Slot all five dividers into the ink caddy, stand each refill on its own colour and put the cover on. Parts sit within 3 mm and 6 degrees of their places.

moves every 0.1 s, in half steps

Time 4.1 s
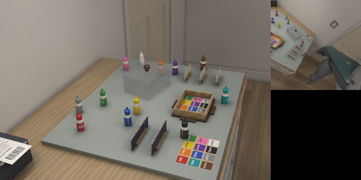C528 R602561539500600500409500542096t515488623i521606624m504606625r487607622l472604602e670532595

R501500497
B501502500
B502506500
B504513500
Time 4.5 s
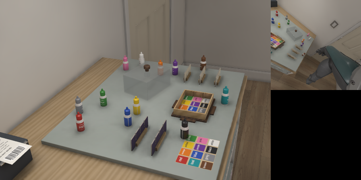C528 R601561538500600500409500542096t515488623i521606624m504606625r487607622l472604602e669532595

B507521500
B510528500
R498500494 B512534500
B514539500
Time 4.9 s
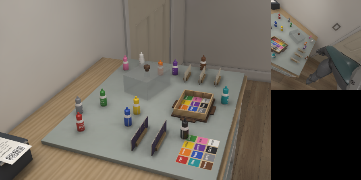C528 R592561528500600500409500542096t515488623i521606624m504606625r487607622l472604602e661532586

B515545500
B517550500
B519554500
B520558500
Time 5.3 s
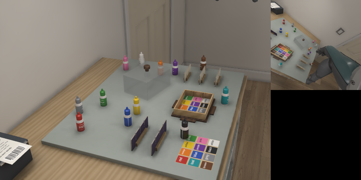C528 R576561511500600500409500542096t515488623i521606624m504606625r487607622l472604602e646532570

B521562500
B522565500
B523567500
B524569500
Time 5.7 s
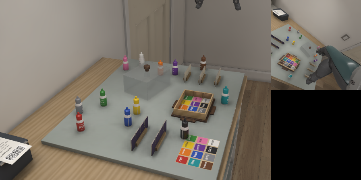C528 R556561490500600500409500542096t515488623i521606624m504606625r487607622l472604602e626532550

B524570500
B524570500
B524570500
B524569500
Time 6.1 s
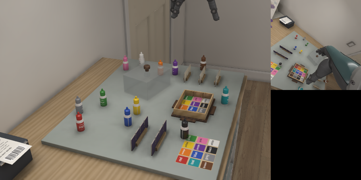C528 R534561467500600500409500542096t515488623i521606624m504606625r487607622l472604602e604532527

B523567500
B522565500
B522562500
B521559500
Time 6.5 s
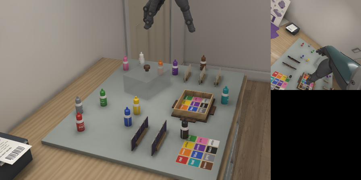C528 R514561446500600500409500542096t515488623i521606624m504606625r487607622l472604602e584532506

B519554500
B517550500
B515544500
B513539500
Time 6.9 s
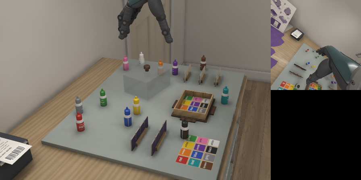C528 R499561431500600500409500542096t515488623i521606624m504606625r487607622l472604602e568532489

B511533500
B509527500
B507520500
B505514500
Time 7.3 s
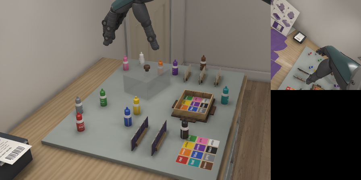C528 R491561422500600500409500542096t515488623i521606624m504606625r487607622l472604602e559532480

B503507500
hold
hold
hold
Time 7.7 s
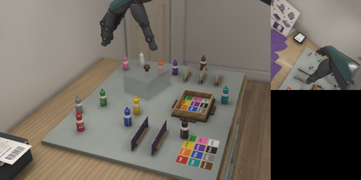C528 R490561422500600500409500542096t515488623i521606624m504606625r487607622l472604602e558532479

hold
hold
hold
Rr500498500
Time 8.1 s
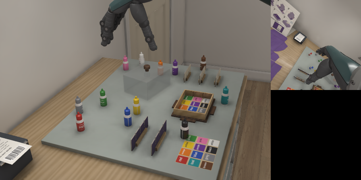C528 R490561422500600500409500542096t515488623i521606624m504606625r487607622l472604602e558532479

Ri501500500m501500500r500475500l501490505
Ri502500500m502500500r501445484l504460505
Rr502440459l507438484
Ri502500500r503461446l506447457
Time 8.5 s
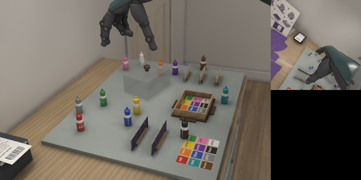C528 R490561422500600500409500542096t515488623i523605624m506606625r489545595l477551599e558532479

Rr502486464l503474456
Rl500497472
Rr500500498l500500492
R504502499t500503501i500494501m500497500r500501496l500501496
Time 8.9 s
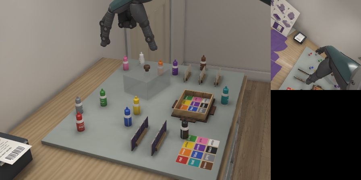C528 R490561422500600500409500542096t515488623i524605624m506606625r490540570l478538562e558532479

R509510503t500509501i500488501m500491500
R516522512t500511501i500486501m500488500r500500497
R525534519t500512500i500488500m500488500
R533542525t500511500i500489500m500488500
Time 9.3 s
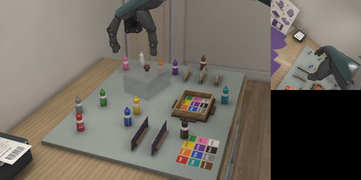C528 R494567425500600500409500542075t515501624i524589626m506593625r490540566l478539560e560535483

R536548528t500512500i500489500m500488500
R537550530t500514500i500489500m501488500
R537550530t500512500i500488500m501488500
R536552528t500511500i500488500m500488500
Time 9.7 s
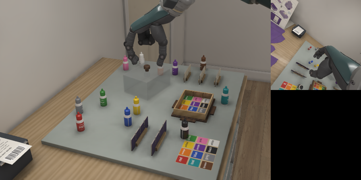C528 R502578432500600500409500542046t515516624i524575626m507578625r490540566l478539560e566541492

R531554524500498500500t500510500i500494500m500489500
R527560519t500508500i500496500m500495500
R521564514t500503500m500496500
R516566512m500499500
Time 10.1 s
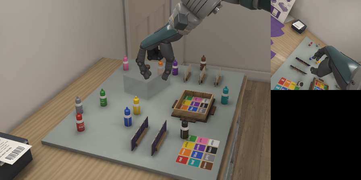C528 R507591437500600500409500541031t515524624i524569626m506570625r490540566l478539560e571548498

R511566509t500505499i500496499m500496499r500500499l501500499
R510568505t500502500i500499500m500499500r499500500l501500500
R509570503t500505499i500498499m500497499r500500499l500500499
R507570502t500499500i500502500m500501500r500500501l500499500
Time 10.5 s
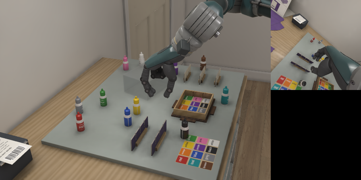C528 R509606439500600500409500541025t515527624i524567625m506567625r490540565l479539559e573556501

R504568501l500499500
R504568501l501500500
R504568501
R502564499l500501500
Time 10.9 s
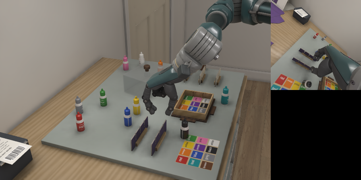C528 R510620439500600500409500541028t515526624i524568625m506568625r490540566l479539559e573564501

R501552497
R501538497
R501520497
hold
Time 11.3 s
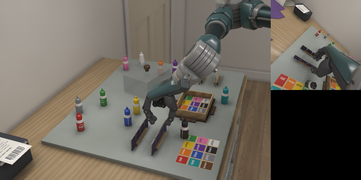C528 R509627439500600500409500541028t515525624i524568625m506568625r490540567l478539560e573569501

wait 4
R501498497
hold
hold
R501500497
R503508497
R503520495
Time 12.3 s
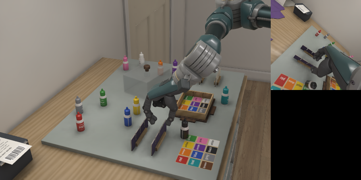C528 R510628439500600500409500541028t515525624i524568625m506568625r490540566l478539560e573569501

R501526496
R501526497
R501522497
R501520497
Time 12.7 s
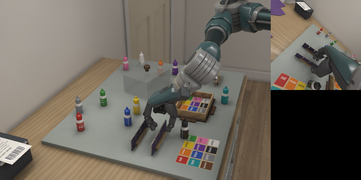C528 R510633439500600500409500541028t515525624i524568625m506568625r490540567l478539560e573572501

R501512497
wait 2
Rt500502500i500498500m500498500
Rt500504500i500496500m500496500
R499498498i500496500
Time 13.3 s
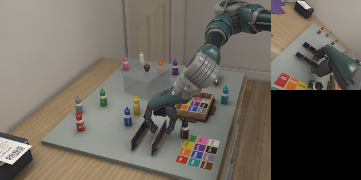C528 R510635439500600500409500541025t515527624i524567625m506567625r490540567l478539560e573573501

Rt500503500i500496500m500496500
Rt500503500i500496500m500496500
Ri500496500m500496500
Rt500503500i500496500m500496500
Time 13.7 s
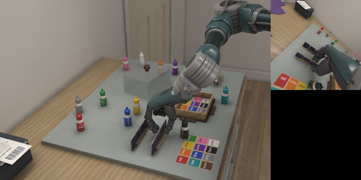C528 R510635439500600500409500541016t515531624i524562625m506562625r490540567l478539560e573573501

Rt500503500i500496500m500496500
Rt500503500i500495500m500496500
Rt500503500i500495500m500496500
Rt500503500i500495500m500495500
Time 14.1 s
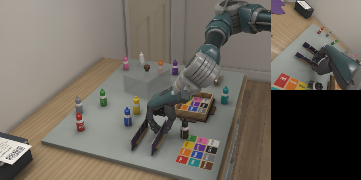C528 R510635439500600500409500541008t515534624i524556625m506557625r490540567l478539560e573573501

Rt500503500i500495500m500495500
Rt499503500i500495500m500495500
Rt499503500
Rt500501500i499498499m500499499
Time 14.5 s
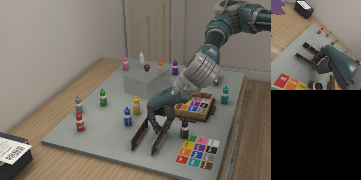C528 R510634439500600500409500541001t515537624i524552626m507553626r490540567l478539560e573573501

Rt501507498i498496498m499496498r500500499l500500499
Rt502515494i497492496m499493496r500500497l501500497
Rt502520492i497489496m499490495
Rr500500497
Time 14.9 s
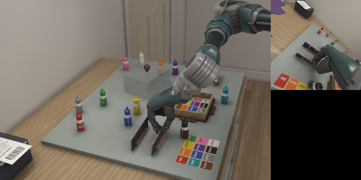C528 R510635439500600500409500541000t515539624i523552625m506552625r490540564l479539557e573573501

Ri498489496m499490495r500500497l501500498
Rr500500497l500500498
Rr500500497l500500498
Rt502519492r500500497l500500498
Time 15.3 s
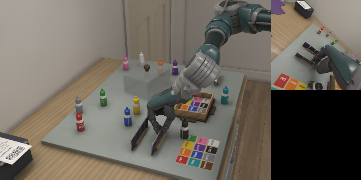C528 R510635439500600500409500541000t515538624i525551626m506551625r490540560l479539554e573573501

hold
Rr500501497l500501498
hold
hold
Rr500501499l500501499
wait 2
R501496497r499501499l500501499
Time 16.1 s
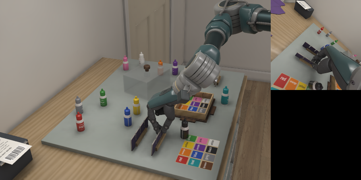C528 R510635439500600500409500541000t515539624i525551626m506551625r490541557l478541552e573573501

R501474497
R504452501
R521452520499500498500
R540466546499500496500
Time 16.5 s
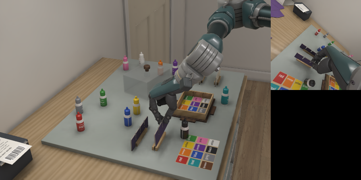C528 R512627442501600500409501541000t515539624i525551626m506551625r490542556l478542551e575569503

R553480565498500492500
R557488572494500489500
R558492574493502485500
R559492573493502483500
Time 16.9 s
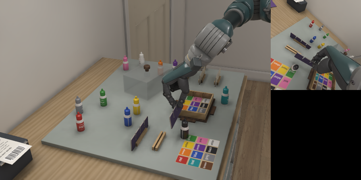C528 R525624458509600495410510542000t515539624i525551626m506551625r490542556l478542551e595566512

R559492573493500485500
R559494573493500485500
R559496573493502485500
R556498570495502485500
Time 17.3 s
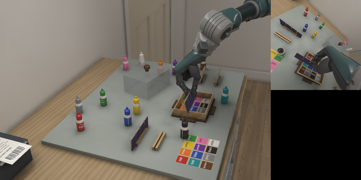C528 R538623474519598490412522541000t515539624i525551626m506551625r490542556l478542551e617565515

R549504562
R539508548
R523506526
R508502506500500500500
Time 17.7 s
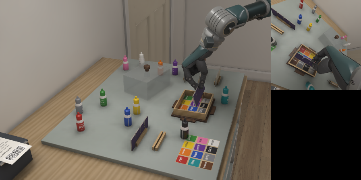C528 R545624482522597489412524541000t515539624i525551626m506551625r490542556l478542551e630565515

hold
hold
R499506496501500497500
R497512497503502497500e486496502
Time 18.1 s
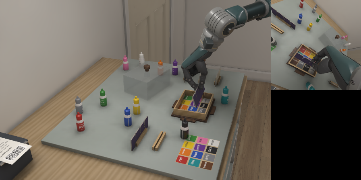C528 R545625482523597490412525541000t515539624i525551626m506551625r490542556l478542551e630565515

R495514497
R499514496502500499500
R501512497i496489495r500501499
R501508497
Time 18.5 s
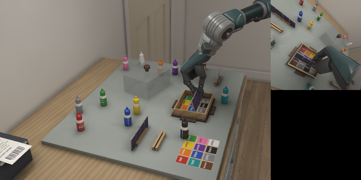C528 R544628482523597491413525542000t515539624i524551625m506551625r490543556l478542551e628565515

R498504501
R496504501
R494504500
R495504497
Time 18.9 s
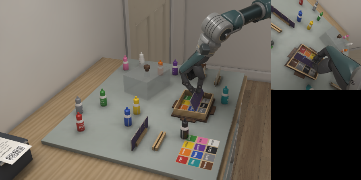C528 R543629483523597491413525542000t515539623i523551625m506552625r490543556l478542551e627565515

hold
R504500499501500502500
R508500498504500507500
R509500495506500511500
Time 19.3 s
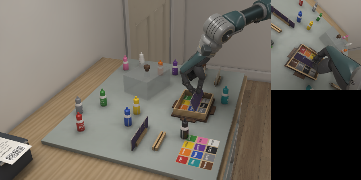C528 R543629483520598492412522542000t515539623i523551625m506552625r490543556l478542551e628566515

hold
hold
hold
R505500496505500509500
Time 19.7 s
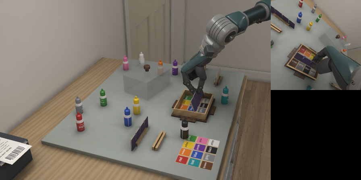C528 R544629483518598493412519542000t515539623i523551625m506552625r490543556l478542551e629566515

R510500492508500518500
R512500492509500522500
R513500494511500522500
R513502494512500523500
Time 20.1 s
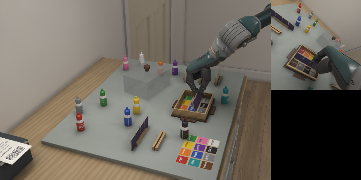C528 R545629482502600501410502543000t515539623i523551625m506552625r490543556l478542551e636567514

R512506492512500525500
R512510492510500524500
R510514492509500522500
R506516494507500515500
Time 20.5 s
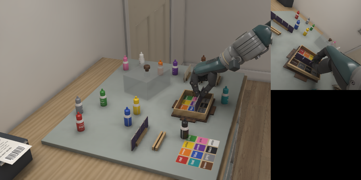C528 R547632481486599508411484543000t515539623i523551625m506552625r490543555l478542551e643568512

R505514496504500507500
R501508497501500504500
Rt501518493m499490494
hold
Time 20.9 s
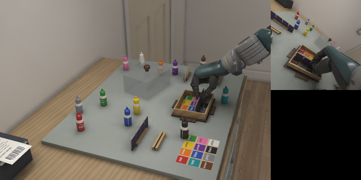C528 R547633481483598509412481543000t515539623i523551625m506552625r490543555l478542551e643569512

hold
hold
hold
R501500497500498500500t501509497i499495498m500495497
Rt500501500i500500501m500499500
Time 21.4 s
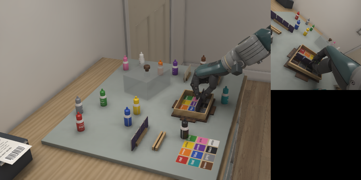C528 R547633481483598508411481542000t515539624i524551626m506552625r490543555l478542551e644568512

Rt500499500i500501500m500501500
Rt500498500i500501500m500501500
Rt500498500i500503500m500502500
Rt500497500i500503500m500503500
